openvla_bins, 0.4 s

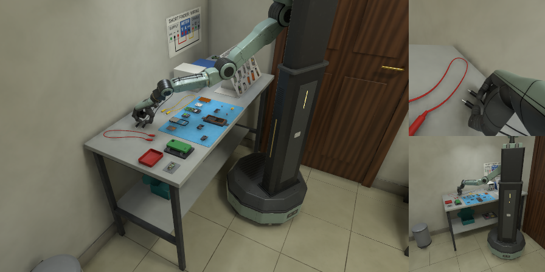R -341 -75 1555, -7 82 57, -97 -19 16, 5, tips 22 39 129, 24 75 130, 8 52 90, -13 48 80. Base. Camera 1668, -1 -81 -59

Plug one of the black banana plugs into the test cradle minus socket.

132 139 134 129 124 134 14 128 126 128 128 127 128 128 128 127 128 128 128 128 128 128
